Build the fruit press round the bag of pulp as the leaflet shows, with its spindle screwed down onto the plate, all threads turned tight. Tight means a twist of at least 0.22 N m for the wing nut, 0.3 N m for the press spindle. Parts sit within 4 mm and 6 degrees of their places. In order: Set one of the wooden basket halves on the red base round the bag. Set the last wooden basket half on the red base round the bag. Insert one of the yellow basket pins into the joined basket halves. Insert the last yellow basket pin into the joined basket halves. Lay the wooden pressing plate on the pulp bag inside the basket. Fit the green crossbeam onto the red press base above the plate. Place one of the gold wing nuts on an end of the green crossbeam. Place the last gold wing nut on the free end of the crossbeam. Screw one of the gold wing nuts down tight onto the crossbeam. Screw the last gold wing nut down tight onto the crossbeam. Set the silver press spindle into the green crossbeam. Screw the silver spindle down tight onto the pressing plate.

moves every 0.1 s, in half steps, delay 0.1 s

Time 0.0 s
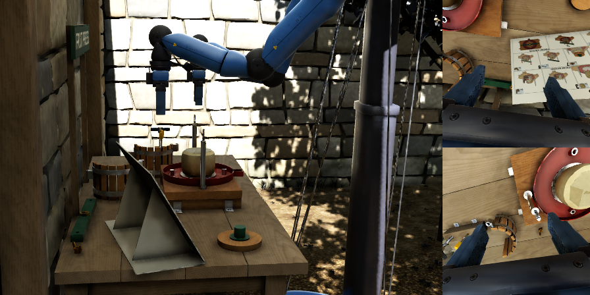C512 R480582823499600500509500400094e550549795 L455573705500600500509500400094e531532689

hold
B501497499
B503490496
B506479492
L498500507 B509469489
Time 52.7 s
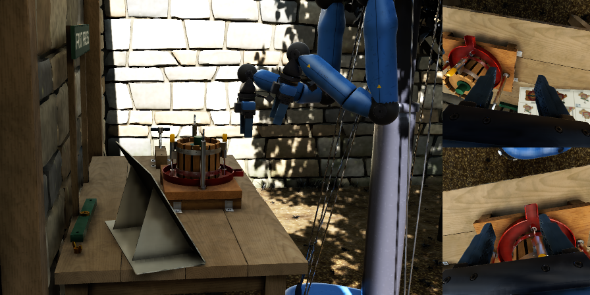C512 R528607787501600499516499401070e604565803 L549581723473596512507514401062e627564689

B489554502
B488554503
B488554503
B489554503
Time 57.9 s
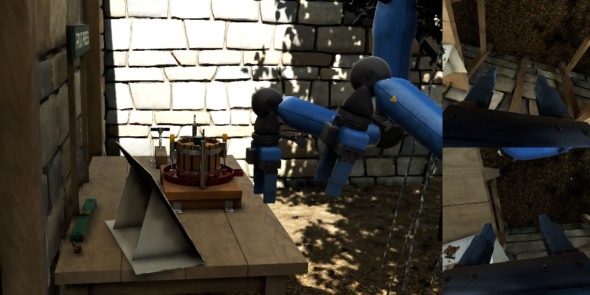C512 R530607591500600499523499403070e605565608 L555581529472596510513514402062e636564497

B530513502
B534515502
B536515501
B537515501
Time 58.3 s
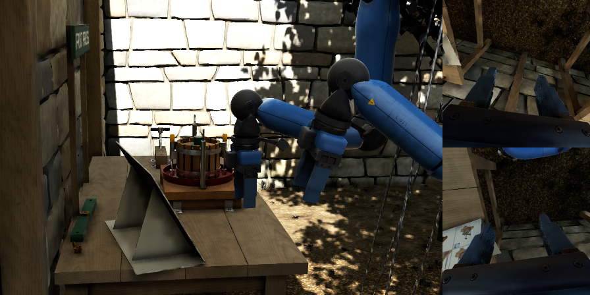C512 R516607581501600500523499403070e594565601 L542582518473596510514515402062e625564489

B537515502
B536515502
B533514501
B530512501
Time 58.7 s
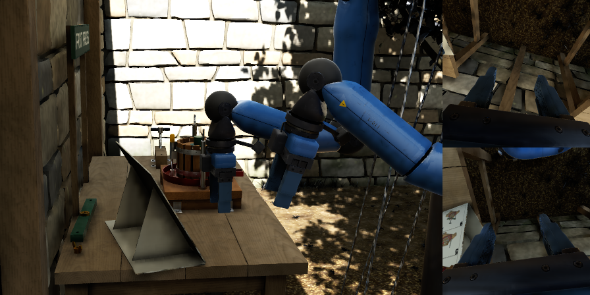C512 R501607571501600499524499403070e578565591 L527581509472596510515514402062e610564479

L502498499 B526511501
B520509501
B514506501
B507502501
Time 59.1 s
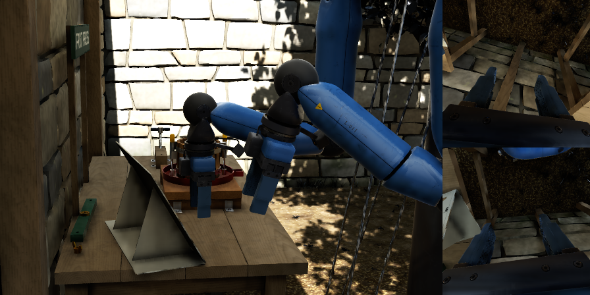C512 R491607564501600500524499403070e568565583 L517582501473596510515515402062e600564472

B503500500
B505499500
B512499500
B520499501
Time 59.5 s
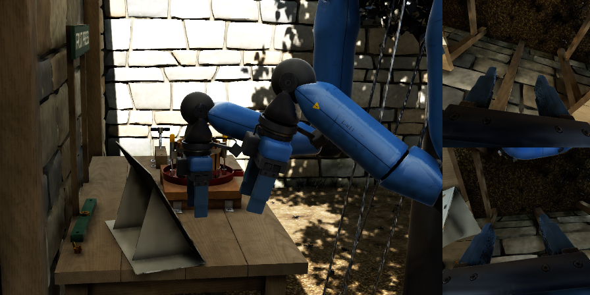C512 R490607564500600499524499403070e565565583 L516581501472596510515514402062e597564471

B526499501
B530499502
B533499502
B536498502
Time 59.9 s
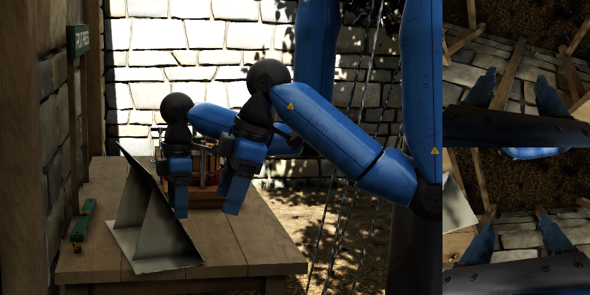C512 R477607561501600499525499403070e555565581 L504581499472596510515515402062e587564470

B537498501
B537498502
B537498502
B535498502
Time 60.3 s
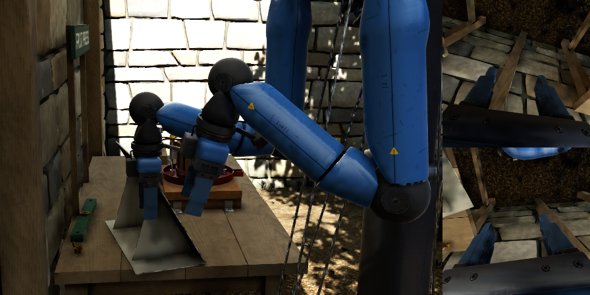C512 R461607558501600499525499403070e538565578 L488581496472596510516514402062e571564467

B532498501
B528498501
B524499501
B518499501
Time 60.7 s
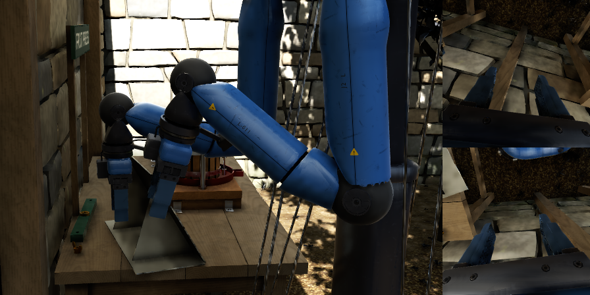C512 R446607556501600499526499403070e523565576 L474581493473596510516514402062e557564465

B512499501
B505500500
B504498500
B511493501
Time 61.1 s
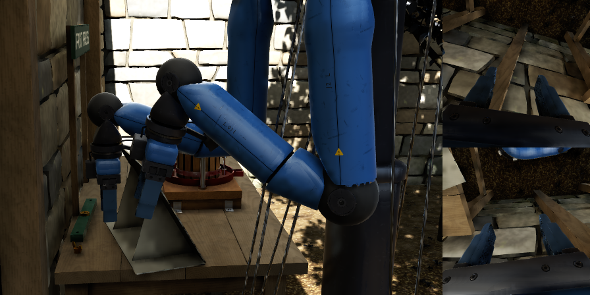C512 R442607555501600499526499403070e517565575 L469581493473596510516514402062e551564464

B520486502
B528482502
B532479502
B532479502
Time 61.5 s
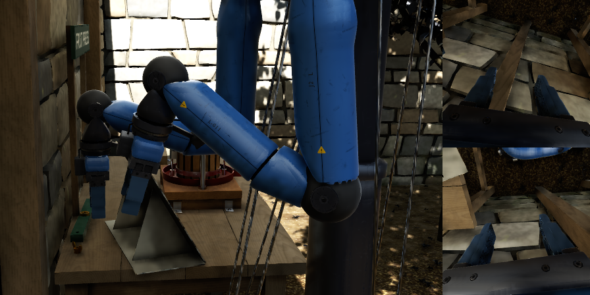C512 R432607558500600499526499404070e509565578 L460581496472595509517515403062e543564467

B527482502
B519487502
B510494501
hold
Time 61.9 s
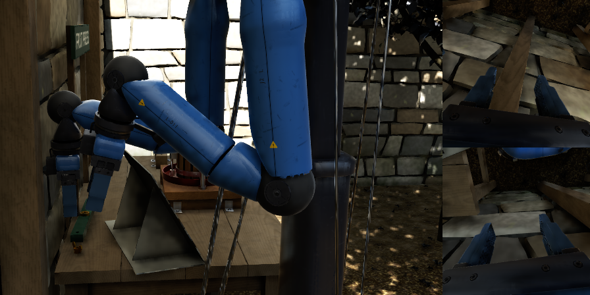C512 R418608563501600499527499404070e495566583 L446582501473596509518514403062e530564473

hold
hold
hold
hold
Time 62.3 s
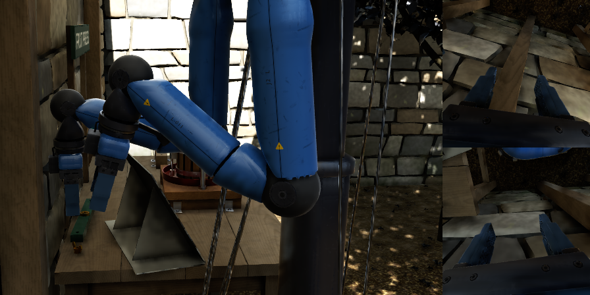C512 R420607562501600500527499404070e494565583 L448581500472596509517515403062e529564472

R493516527500494500500 B500500500
R490532553500490500500
R488544576500486500500
R487554593500480500500
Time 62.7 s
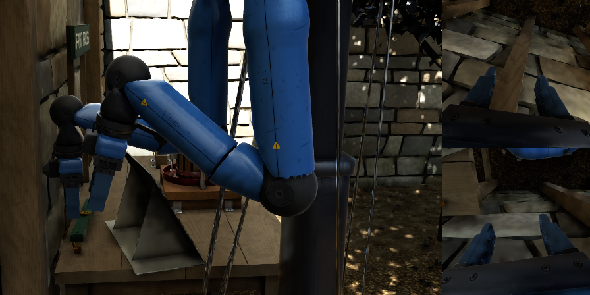C512 R418612570501600499532499405070e495565583 L447581500472596509517514403062e529564472

R483560602500478500500
R480562605501478502500
R478562606501478502500
R479560603501478502500
